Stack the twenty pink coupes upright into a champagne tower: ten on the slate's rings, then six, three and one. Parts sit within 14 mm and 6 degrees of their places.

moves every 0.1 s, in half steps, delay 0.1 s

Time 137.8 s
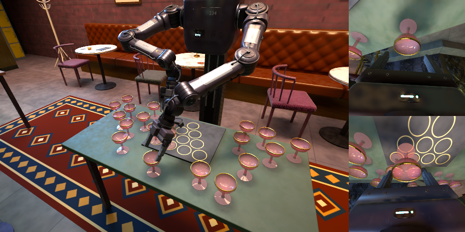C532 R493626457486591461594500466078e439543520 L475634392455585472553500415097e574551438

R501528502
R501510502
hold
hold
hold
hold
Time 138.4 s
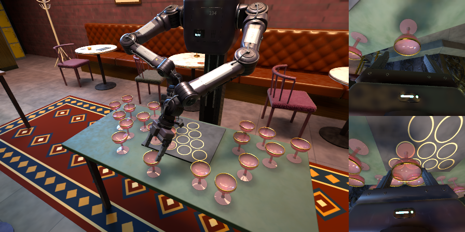C532 R493634457486591462594500466078e440546522 L475634392455585472553500415097e574551438

R501498502 L501496504
hold
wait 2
R495510493 L500514500
R490520487e503498492 L497530497
R494524490e504498490 L496536500
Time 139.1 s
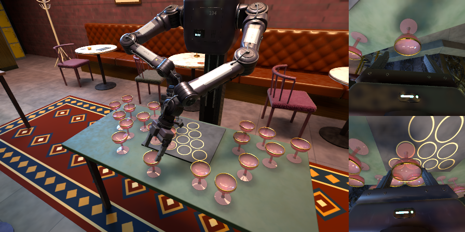C532 R492635456486591462594500465078e440546522 L475635392455585472553500415097e573551438

R495518493 L498532501498500501475
R497510499 L503522501
R503504501500500500510 L503510503
hold
R503500501
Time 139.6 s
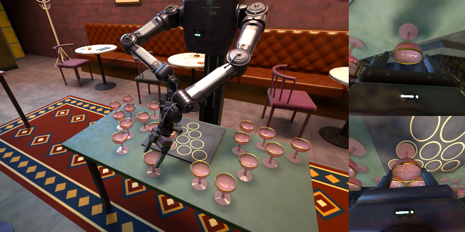C532 R491640455486591462594500466078e440547521 L474643391455585471553500415091e568554442

hold
hold
hold
R501496502 L503496503500500500490
R501490502 L503486503
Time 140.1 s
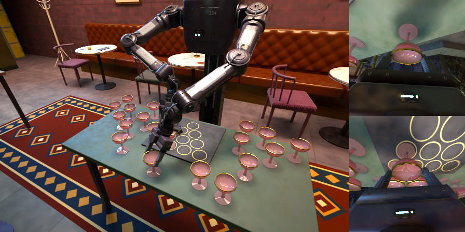C532 R491640455486591462594500466088e440547521 L474643391455585471553500415079e568554442

R503480501500498500500 L507472501
R501464502500494500500 L520462501501504502500
R496452501500490500509 L540460503501510502500
R484452502500490500500 L568466507500512500500
R470462506501488502500 L591472511500512500500e599490467
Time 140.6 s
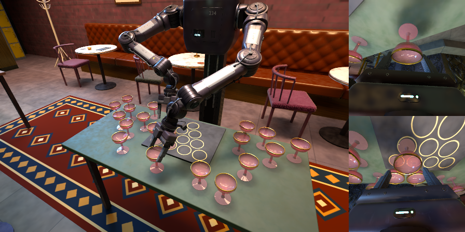C532 R489632455488591461596500471088e438544522 L479635391454585474549500413078e577552437

R453476506501488502500 L602480518500512500500
R436490506500488500500 L604484528500514500500
R422498510500488500500e471466557 L597490543500514500500
R414498511500488500500 L589490555500512500500
R411500510500488500500 L575494574502512499500
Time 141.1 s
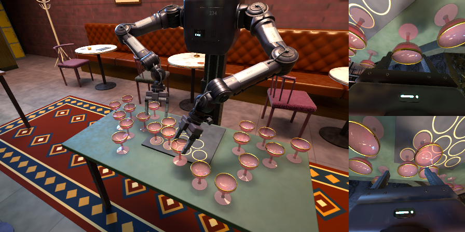C532 R473628456492591460598500482097e431535534 L506631399451585479539499408078e608550432

R411502510498488501500 L556496587503514501500e565490513
R412504511498486501500 L536498600500514500500e546494512
R411506510500486500500 L516500605500512500500e526504511
R413506509500488500500 L498502608500512500500e508512510
R417508507500488500500 L484504605500512500500e492518507
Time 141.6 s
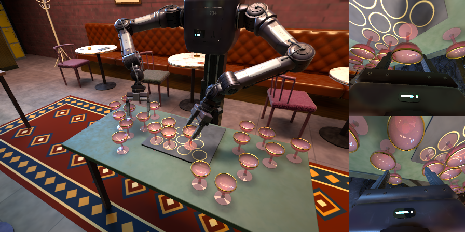C532 R448629459497591459600500494097e427529549 L517630425449585485527500404078e625548436

R428514507500488500500 L478506597500512500500e480522504
R441518509500490500500 L478510584501512502500e475522503
R464516506500494500500 L482512557501508502500
R484512504500496500500 L491510532500506500500
R498508501 L500508515
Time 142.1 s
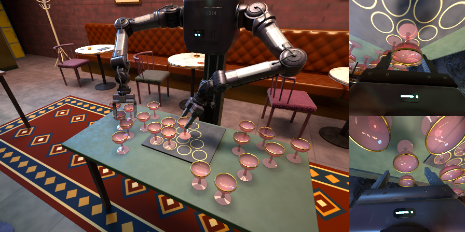C532 R432633460502591459600500503097e427528552 L511633446448585490518500402078e622554437

hold
L503498501
hold
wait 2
L502498499
hold
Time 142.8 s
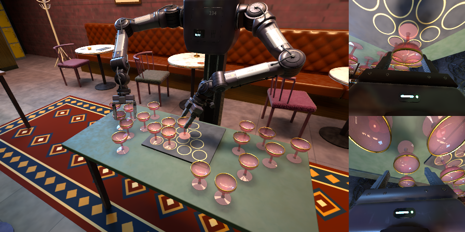C532 R431634460502591459600500504097e427529552 L511634447448585491517500401078e621555438

L502498499
hold
hold
hold
R503514497 L493510499
R501528491 L486522497
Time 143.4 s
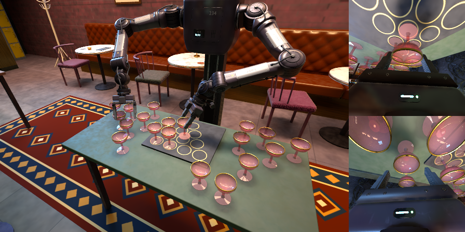C532 R431634460502591459600500504097e427529552 L511634447448585491517500401078e621554438

R501536493 L488524498
R502534495501500502475 L495518498
R504522499 L498510501
R503508501 L503506501500500500510
L503502501500500500509
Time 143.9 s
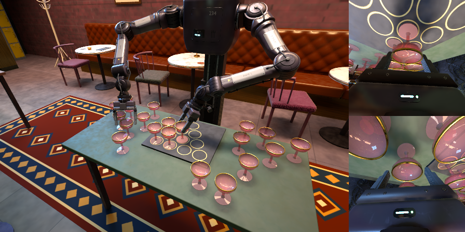C532 R431643458501592460600500504097e428533547 L508640446448585491517500401078e617557438

R503500501
R503500501
hold
hold
R503498501500500500490 L503498501
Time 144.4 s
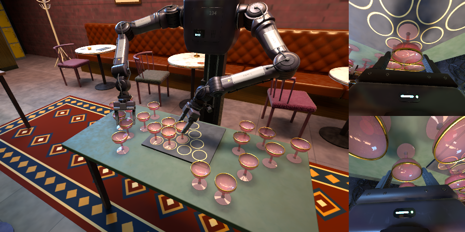C532 R431643458501591460600500504080e428533547 L508640446448585491517500401087e617557438

R503488501 L503490501
R503472501500498500500 L504482500
R506444498e494476513 L506470498
R514422497498496501500e493464514 L508460493500498500509
R530410490500494500500 L512460480
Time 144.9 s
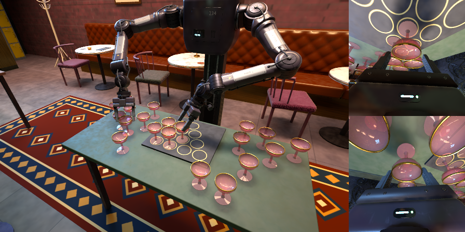C532 R432635458502591459600500505080e428531549 L508635445448585491517500402087e618556438

R546408481500492500500 L520466464500496500500
R562416473500490500500 L528474446
R575428468500490500500 L531480432501498502500
R587440463500492500500 L535488426500498500500
R592450461500492500500e504490445 L537494425500496500500e519474494
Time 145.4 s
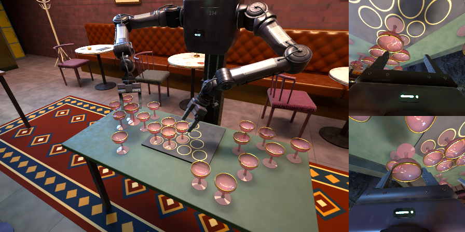C532 R447613451505591460599501513080e426523549 L514628432448585490520500402096e624550436

R594460460500490500500e506490435 L535498426
R597468461500490500500e512498428 L535498426500496500500
R598476461500490500500e518500422 L537498425
R598480461500490500500e524502419 L538500427498498501500
R600482458499492498500e531502416 L535500426498496501500
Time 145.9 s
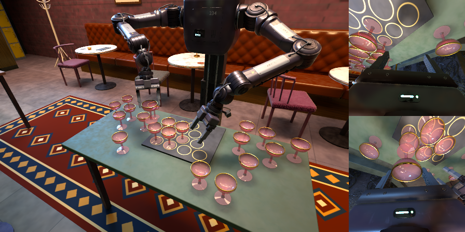C532 R473604440508592461598501522080e429522531 L524627411448585488523500403096e629544435

R600486458497492499500e539504415 L535500426
R598490459498490501500e543506418 L535500426500498500500
R598492461500490500500e548506421 L533500426500496500500
R589498464500492500500e551506428 L533502426
R576506470500492500500e549506439 L534502428500496500500
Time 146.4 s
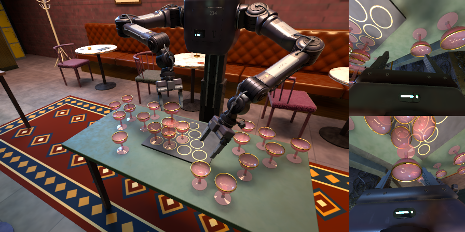C532 R501602428512591461595500530080e440523509 L533628389448585486526500403096e630542435

R558528479499490498500 L534504428
R540552486497490499500 L532504429499498498500
R523580493498492501500 L530506430499496498500
R514594497500492500500 L529508432
R507594501500492500500e524542490 L528510441498498501500
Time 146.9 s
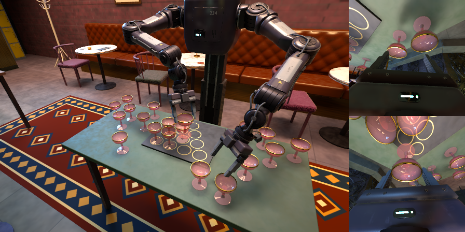C532 R513617422515591462593501538080e450529498 L543630369449585485528501404096e624541432

R503584501500494500500e521536494 L523512454498498501500
R499560503499496498500e514530499 L514512475
R498536505e510518498 L506508489
R498514505e507508497 L502504499
hold
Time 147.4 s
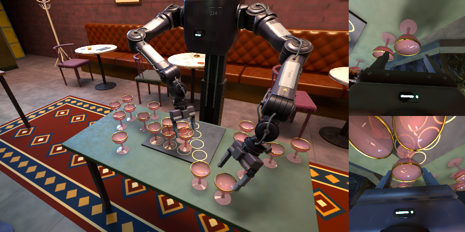C532 R514634422517591463591500542080e454538497 L547634359449585485529500404096e617542430

hold
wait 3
L498498505
R496496506 L497496508500498500500
hold
hold
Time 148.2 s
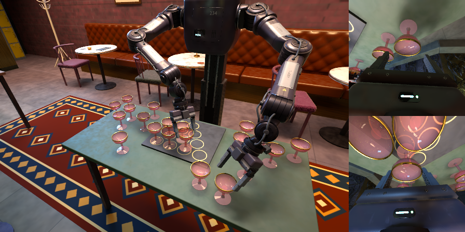C532 R514634422517591463591500542080e454539498 L547634359449585484530500405096e617542430

hold
R496510506 L494514502
R491520510 L488530503
R489524511 L488536503
R492518507 L494530502499500498475
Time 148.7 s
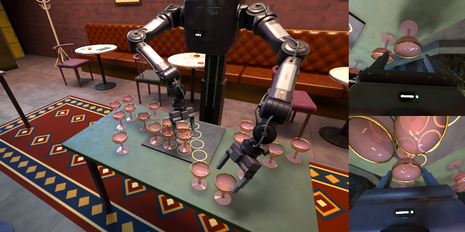C532 R513637423517591463591500542080e454540498 L546637359449585484530501405096e614544430

R496510506 L497520503
R500504504499498503510 L500508504
R501500504501498502508
R501500504500500500500 L501498504
R499500503
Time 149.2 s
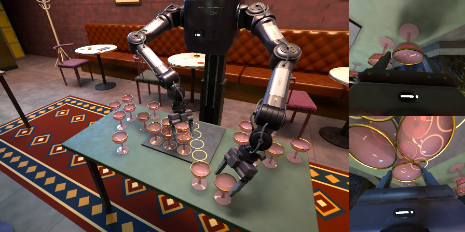C532 R512640424517592463591501542080e454541499 L545643359450585484530500405080e609547431

hold
hold
L500498504500500500490
hold
hold
hold
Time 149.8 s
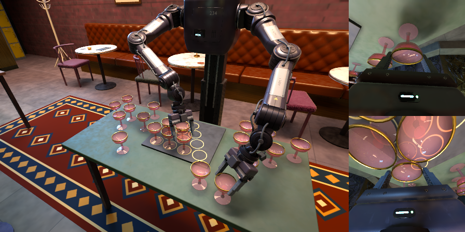C532 R512640424517591463591500542088e454541499 L545643359449585484530500405079e609547431

hold
hold
R501494502 L500494506
R499482503e503484497 L500482506e490484497
R499466503e503466497 L500464504e487466499
R500452504e503456497 L499448503e488456498
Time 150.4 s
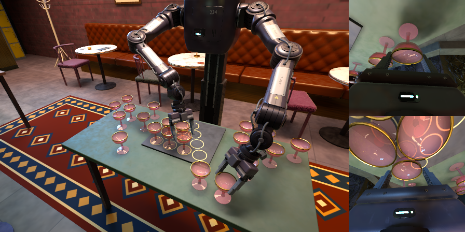C532 R512637424517591463591500542088e454540499 L545641359450585484530500405079e609545431

R500448504e501456497 L500444504e495456498
R499452503e501460497 L500448504e495460498
R499460503e504466499 L500458504e489464500
R499464503e506466498 L500462504e485466500
R499464503e506464498 L500460504e485464500
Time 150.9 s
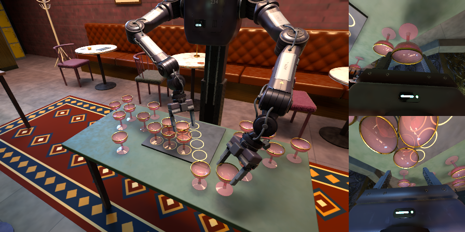C532 R512625424517591463591500542088e454528499 L545628359449585484530500405079e611533430

R499466503e506464498 L500462504e483464500
R499476503e509472496 L500474506e477472501
hold
hold
hold
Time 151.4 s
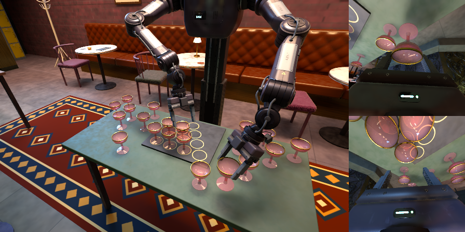C532 R512619424517591463591500542088e454520499 L545622359450585484530500405079e609525431

hold
R500496504
R497496508 L502494510
R489496515500502500500 L506492519498502501500
R474496527499506498500 L511494539
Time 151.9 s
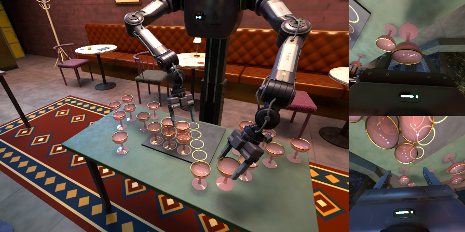C532 R512619424517591463591500542088e454520499 L545622360449585484530500405079e610526431

R455496544499514498500 L519496564500502500500
R439498559500520500509e453494549 L519496585500504500500
R427498570500522500500e448488559 L517496601500506500500
R420498575500522500500e448488570 L510496610501506502500
R418500576500524500500e452488575 L502498613501506502500
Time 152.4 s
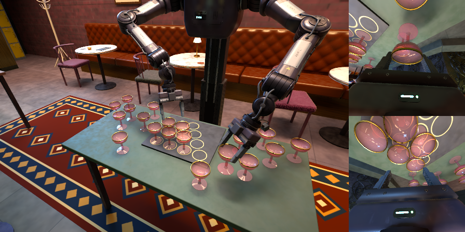C532 R496619438511591461596500527088e443519511 L550622380449585485527499404079e629525436

R420502575500524500500e458488577 L493500613
R420504575500522500500e463486579 L484502612500504500500
R420506575500522500500e470486581 L477502608500506500500
R420510575500522500500e476486581 L467504606500506500500
R420514575500524500500e481484576 L459510602500506500500
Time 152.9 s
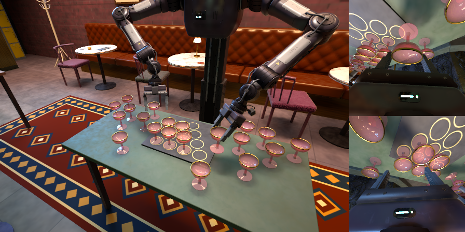C532 R474620459502591459600500505097e431515534 L546622410448585488522499403079e642523443

R421522572500524500500 L451516599
R428532568500522500500 L448522590500504500500
R441544556500522500500 L451532576500506500500e460536497
R458548540500520500500 L460538557
R478540522500514500500 L478534530501502502500
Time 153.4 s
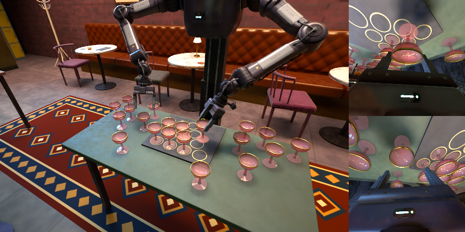C532 R455629476494591460599500483097e428513552 L532629434448585490518499402079e636531444

R494526507500508500500 L493524514501502502500
R501510502 L501510504500502500500
hold
hold
hold
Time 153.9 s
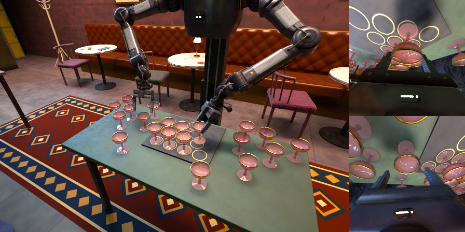C532 R453634478492591460598499478097e429516552 L530634437447585491517500401079e633535444

hold
hold
R504498499 L504498499
L503500497
hold
hold
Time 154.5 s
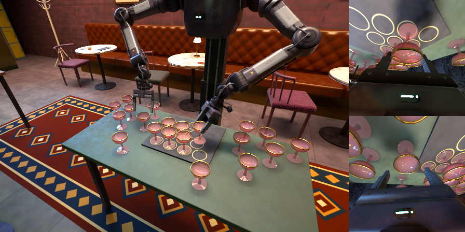C532 R453634478492591460598499478097e429516552 L530634436448585491517500401079e633535444

R502514495 L496498501
R503530490 L490498502
R501536491 L487504499
R500534496500500500475 L487510499
R501522497e505512481 L492520501
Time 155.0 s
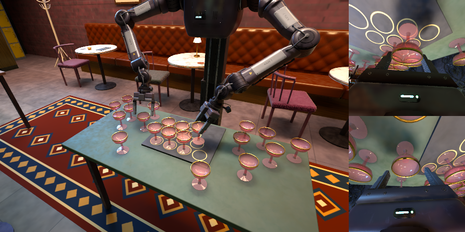C532 R453639476492591460598499478097e430519548 L528634436448585491517500401079e631536444

R501510502e503504486 L499528503
L503520503
L503508501500500500510
L501500502500500500509
hold
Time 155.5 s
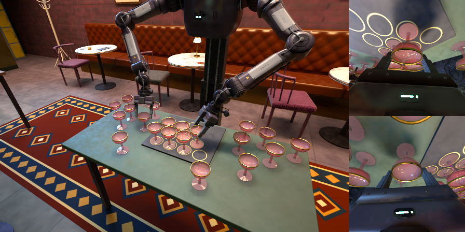C532 R453643476492591460598499478079e431521546 L527640436447585491517500401079e628539445

hold
hold
R501500502499500503490
R501498502 L503498501
R501490502500500500500 L503488501
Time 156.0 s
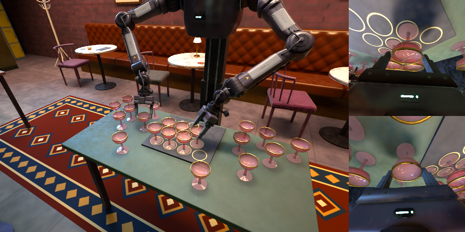C532 R453643476491591460598500478079e431521546 L527640436448585491517500401088e628539445

R503478501 L505476502500500496500
R510466504500502500500 L517464504501502491500
R522458511500504500500 L535458507503504486509
R542458520500506500500 L561462512503504481500
R563466529 L586472515503504480500
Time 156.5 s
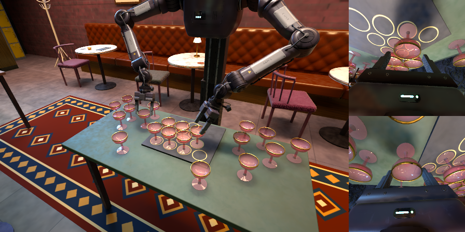C532 R455637477491591461597500477079e430518549 L531633436453588493515500401088e631535443

R581476530500504500500e502506495 L602482519503504480500
R589482525500506500500 L607488520503504481500
R595488512 L610496521503506481500
R598494502500504500500 L610500521503506480500e541458512
R595498490500504500500 L607500520503504480500
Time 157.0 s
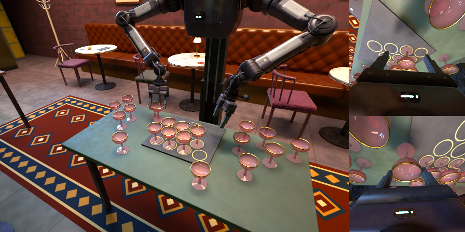C532 R477630483489591461596500472079e431521548 L558628441470595496511500401097e645524446

R592500478500504500500e533554442 L606502518501504480500
R588502467500504500500e543558440 L608506522501506480500
R582502457500504500500e550560448 L606510522503506480500
R570506455499504498500 L595514518503504480500
R556510458499504498500 L581520515501504482500
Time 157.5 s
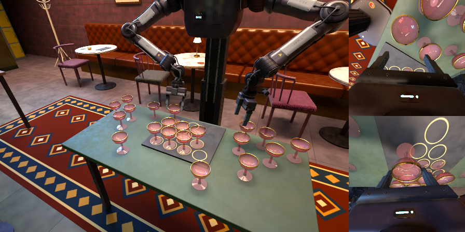C532 R501631475487591462595500468079e441536533 L587629446488599499506500400097e655514451

R536512471500504500500 L552522512499502487500
R517510484 L525520507498502490500
R505506496 L509510505
hold
hold
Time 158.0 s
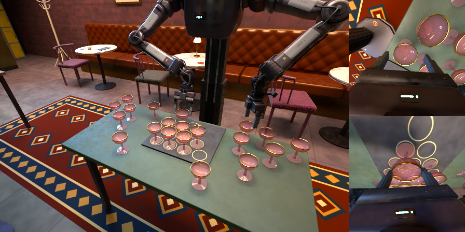C532 R511634468486592462594500466079e450544528 L600634448500600499504499400097e657513452

hold
L499500503
hold
hold
R497500503
hold
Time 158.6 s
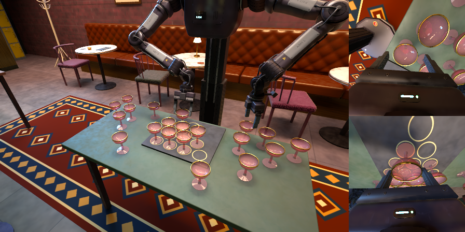C532 R511634468486592462594500466079e449544528 L600635448500600499504499400097e657513452

hold
hold
R497510497 L495514504
R493520492 L491530506
R493522492 L493536505
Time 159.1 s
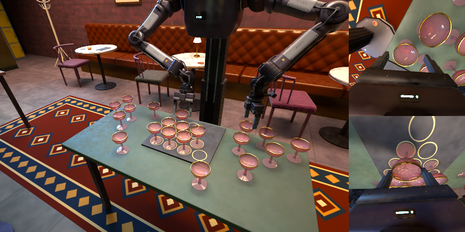C532 R510636467486592462594500466079e450544528 L599637449500600499504499400097e656514452

R496520495498500501500 L494532502500500500474
R498512501 L497522503
R499504503499500498510 L500510504
R499502503499500498509
R499500503
